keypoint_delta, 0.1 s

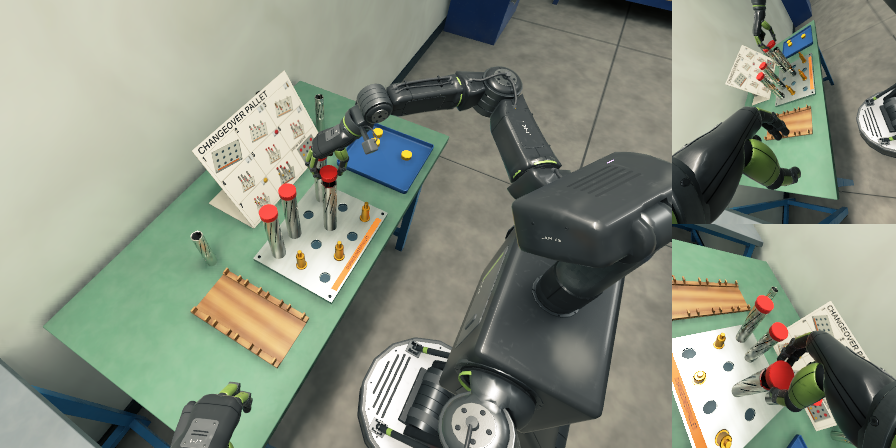R -22 714 637, 0 100 0, -100 0 -6, 39, tips 15 19 124, 24 72 125, 5 73 125, -10 43 56, -22 42 51. L -155 641 50, 0 100 1, -10 1 -100, 52, tips 15 -14 124, 24 -80 125, 6 -80 125, -10 -40 66, -22 -39 59. Base. Camera 977, 0 83 56, 100 0 0

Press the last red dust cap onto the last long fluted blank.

R501501500484500499514500501t502530492i498484496m500486495r500500500l501500501 L500500500500500495500500504t500500499i500500500m501500501r500500500l500500500 B500500500
